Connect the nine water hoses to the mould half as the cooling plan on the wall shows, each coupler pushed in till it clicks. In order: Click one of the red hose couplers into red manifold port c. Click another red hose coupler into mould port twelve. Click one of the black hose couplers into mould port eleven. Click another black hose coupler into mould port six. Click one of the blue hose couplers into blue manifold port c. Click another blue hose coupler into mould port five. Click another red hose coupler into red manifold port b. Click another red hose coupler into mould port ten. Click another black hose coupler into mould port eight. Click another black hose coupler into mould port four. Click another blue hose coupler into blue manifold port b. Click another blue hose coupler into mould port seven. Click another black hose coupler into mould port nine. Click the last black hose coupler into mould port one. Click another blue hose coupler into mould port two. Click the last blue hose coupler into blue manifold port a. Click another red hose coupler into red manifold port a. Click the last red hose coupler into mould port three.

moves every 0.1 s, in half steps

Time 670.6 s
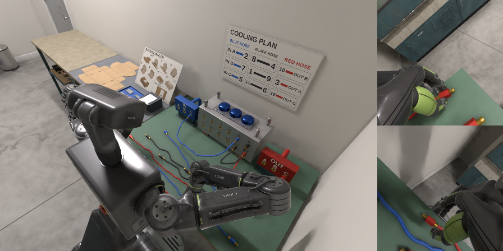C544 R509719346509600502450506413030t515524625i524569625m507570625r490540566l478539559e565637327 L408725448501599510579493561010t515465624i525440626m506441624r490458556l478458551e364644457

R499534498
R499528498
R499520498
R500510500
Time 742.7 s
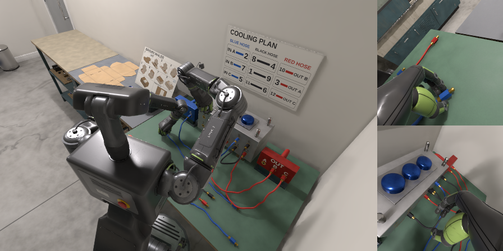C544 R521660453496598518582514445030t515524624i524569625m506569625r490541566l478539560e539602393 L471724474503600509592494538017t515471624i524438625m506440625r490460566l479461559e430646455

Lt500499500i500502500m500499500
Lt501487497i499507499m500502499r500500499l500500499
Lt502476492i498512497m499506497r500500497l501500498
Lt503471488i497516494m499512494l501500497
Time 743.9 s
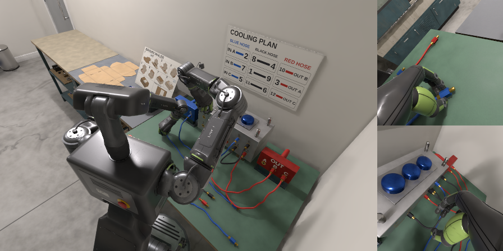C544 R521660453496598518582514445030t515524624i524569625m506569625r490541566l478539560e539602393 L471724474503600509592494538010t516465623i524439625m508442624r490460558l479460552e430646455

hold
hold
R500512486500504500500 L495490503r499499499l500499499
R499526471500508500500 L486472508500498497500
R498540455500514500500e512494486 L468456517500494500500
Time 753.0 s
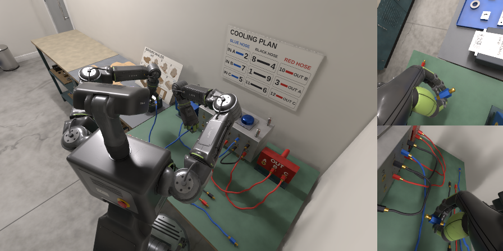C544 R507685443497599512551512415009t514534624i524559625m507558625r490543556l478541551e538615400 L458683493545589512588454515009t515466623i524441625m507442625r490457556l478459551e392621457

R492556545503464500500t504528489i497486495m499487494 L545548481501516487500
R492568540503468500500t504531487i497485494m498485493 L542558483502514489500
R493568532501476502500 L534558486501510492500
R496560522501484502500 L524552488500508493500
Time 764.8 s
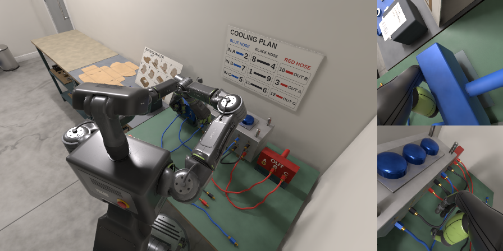C544 R521679452496598518582513445030t515524624i524569625m507569625r490540566l478539559e542614397 L495706501539585463571447453009t512465623i525442625m508441625r490457556l478459551e448646445

hold
hold
R503498480500510500500e503488493 L507496495t506474489i496514495m497514493
R505496462500520500500e504476485 L508494494502502499500t504486495i498506497m497506496r500501502l500500502
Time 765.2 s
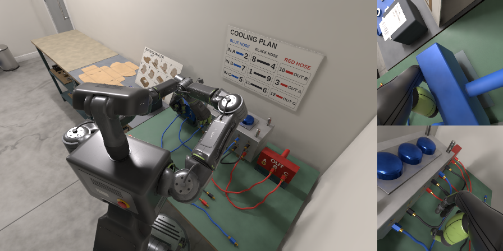C544 R521679450497598518579513441030t515524624i524569625m507569625r490540566l478539559e542613396 L495705501539585463571447453009t512465623i524442625m507441625r490457556l478459551e448646445

R506496457500524500500e509480484 L507486493503500498500t503502500i499495500m499496499r500502506l500501503e466482524
R507500458498524501500e512490486 L501476487t503510501i500490500m500490500r500503509l501502507
R506502459497522500500 L492470486503498498500t503513502i500491500m500491500l500501504
R503500449497526500500 L486454476504494499500t501510501i499494499m500494499r500501505
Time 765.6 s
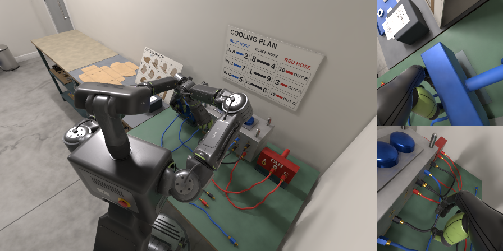C544 R523680441500599517568512428030t515524624i524569625m507569625r490540566l478539559e545609393 L496701500540585466571448452029t515474624i524430626m506431625r490460564l478460557e437641452

R503500434497532500500 L480436465504490499500l500500502
R504504429498536501500 L477422453506484501500i499500500m500501500
R505508431498538501500 L475414444508478504500i500501500
R507510434496538501500 L476416438509472509500i500502500l501500501e463436499
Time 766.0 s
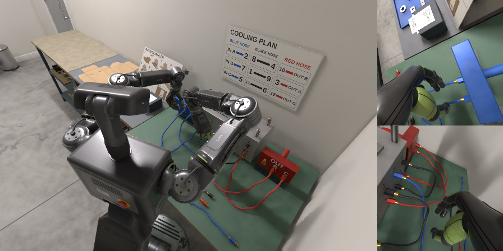C544 R524681428504599516549512414030t515524624i524569625m507569625r490540566l478539559e551609387 L491687491543587475576451458031t515476624i523429625m506430625r490460566l478460558e423629456

R508512435496538501500 L480426436507468510500e477438492
R507514434498536501500 L482446432505466511500t500499500
R506516432498536501500 L481464431504466512500
R505516433497538502500 L482480429504466512500
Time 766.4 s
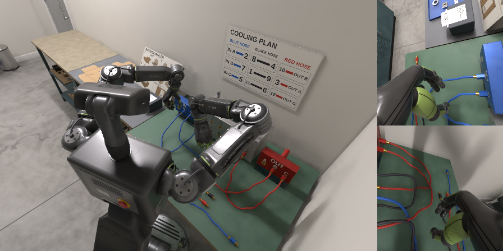C544 R526685412508599512520510403030t515524624i524569625m507569625r490540566l478539559e558610380 L487675476540591492589459479030t515476624i523431625m506431625r490460566l479460559e418617455

R506518435497538502500 L482490429505466514500
R507522434497536502500 L481500431503466515500
R506524432497536502500 L482506432502466513500
R505526433498536501500 L483514431502466513500
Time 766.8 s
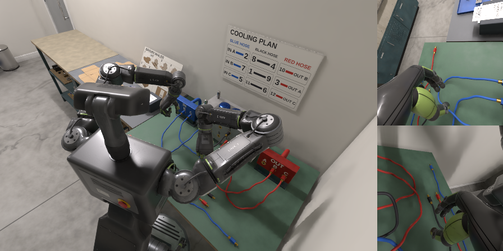C544 R527689400509599508495509400030t515524624i524569625m507569625r490540566l478539559e566613370 L483675464533594503594467498030t515475624i523431625m506431625r490460566l479460559e418614453

R505530433498536501500 L482518432500464514500
R505538433497538502500 L482522432500464514500
R505546433497538502500e541554440 L482528432499466513500e521502495
R505554438498534501500e540572438 L482538432499466513500
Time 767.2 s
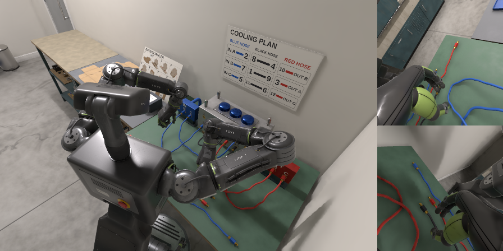C544 R528698385510599504468507406030t515524624i524569625m507569625r490540566l478539559e574620358 L479681449521597511594477523030t515475624i523431625m506431625r490460566l479460559e422614452

R505560441500532503500e531570437 L482544432498466514500
R504560451500528503500e521562443 L482558432496466512500
R502554462498522501500e513548456 L481570438496466512500e521550509
R500542473500514500500 L481576445496470512500
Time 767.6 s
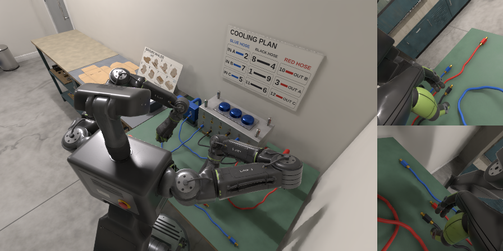C544 R530712374509600501448506415030t515524624i524569625m507569625r490540566l478539559e579634346 L475696434507599513586487549030t515475624i523431625m506431625r490460566l479460559e426620453

R499530484500508500500 L485578454496476508500
R499516491500504500500e501516492 L489572464496482505500
Re501510494 L490562472496488505500
L493546483498492504500
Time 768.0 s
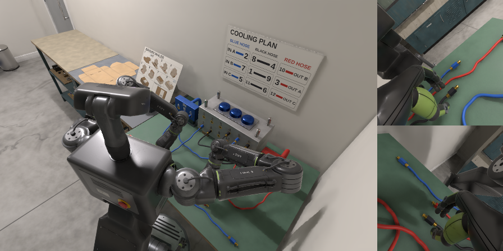C544 R530715372509600501445506416030t515524624i524569625m507569625r490540566l478539559e580637343 L472711427500599511580493560030t515475624i523431625m506431625r490460566l479460559e430630454

R496498498 L495534489498494501500
L495520493
hold
R497498500
hold
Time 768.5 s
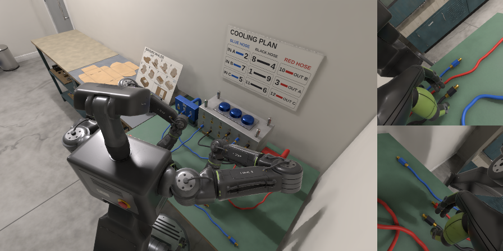C544 R530715372509600501445506416030t515524624i524569625m507569625r490540566l478539559e580637343 L472715426500599511578493562030t515475624i523431625m506431625r490460566l479460559e431633454

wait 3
R496498501 L496498501
hold
L496498501
hold
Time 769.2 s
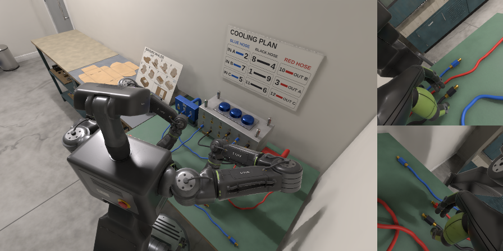C544 R529715373509600501445506416030t515524624i524569625m507569625r490540566l478539559e580637344 L472714426500599511579493562030t515475624i523431625m506431625r490460566l479460559e431633454

hold
R495502496 L489504495500494500500
R493510493499502498500 L483512493500488500500
R493520493 L483522493502488499500
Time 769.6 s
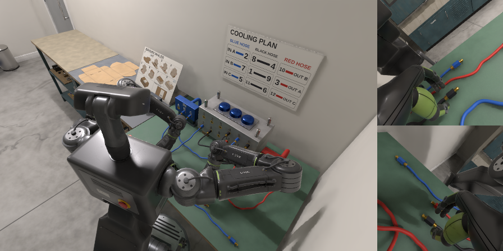C544 R529716372509600501445506417030t515524624i524569625m507569625r490540566l478539559e580637344 L470716426500599511576493565030t515475624i523431625m506431625r490460566l479460559e429634455

R495528496 L488530496
R498532497 L493534497499498498500
R499530498e501522504 L497530500
R497524500e503522500 L497524500
